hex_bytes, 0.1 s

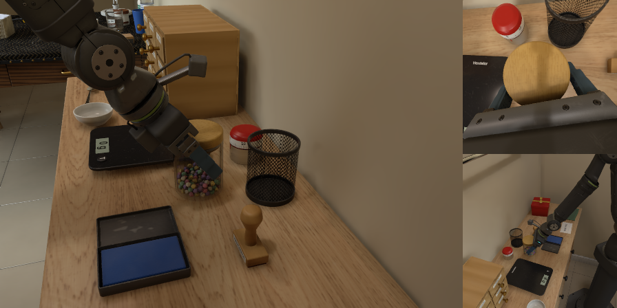R -49 315 544, 50 81 32, 54 0 -84, 90. Camera 376, 1 49 87, 100 -2 0

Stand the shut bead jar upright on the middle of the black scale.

80080080080080080034D
